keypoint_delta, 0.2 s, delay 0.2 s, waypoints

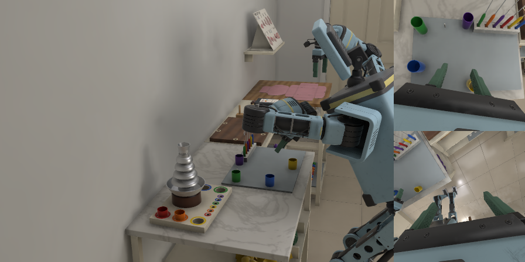R 591 480 2138, 0 100 -1, 58 1 81, 110. L 345 742 1818, -44 86 26, 53 1 85, 54. Base. Camera 1676, -1 34 94, 100 4 0

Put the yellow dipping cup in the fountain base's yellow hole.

R500500499500501502500499502 L570529530502504497504503496 B500500500
